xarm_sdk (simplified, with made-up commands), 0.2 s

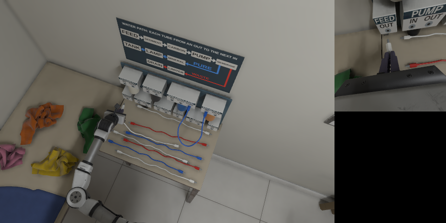R 860 338 93, 71 -2 -70, -3 -100 0, 4. Base. Camera 302 -85 1535, 39 10 -91, 24 -97 -1
arm.set_servo_cartesian([859.9, 337.8, 92.9, -179.9, -45.3, -1.8])
arm.set_gripper_position(31)
base.move(0.0, 0.0, 0.0)

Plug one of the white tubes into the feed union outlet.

arm.set_servo_cartesian([875.5, 340.8, 85.0, -179.9, -47.0, -6.7])
arm.set_gripper_position(0)
base.move(0.1, 0.0, 0.0)
